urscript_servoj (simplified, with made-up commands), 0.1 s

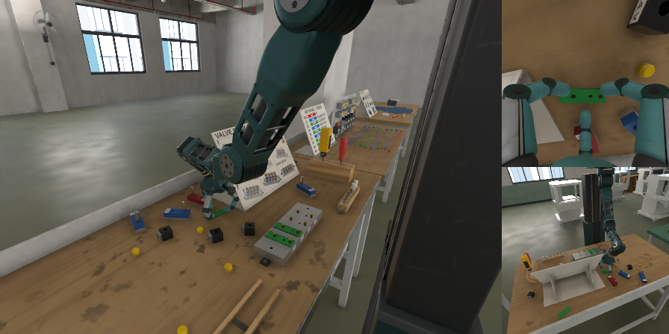R joints 21 25 64 -36 -107 -66, 435 -198 16, 0 0 -100, 76 65 0, 50, tips 0 -33 138, 29 17 138, -29 17 138. Torso joints 798. Base. Camera -35 396 493, 46 -81 -38, -87 -49 1
servoj([0.3578, 0.4318, 1.1173, -0.6245, -1.8697, -1.1552])
rq_move(169)
set_thumb([0.000, -0.033, 0.138])
set_index([0.029, 0.017, 0.138])
set_middle([-0.029, 0.017, 0.138])
set_torso([0.798])
set_base([0.000, 0.000, 0.0000])

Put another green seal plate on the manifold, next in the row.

servoj([0.3570, 0.4396, 1.0577, -0.6154, -1.8273, -1.1230])
set_middle([-0.029, 0.016, 0.138])
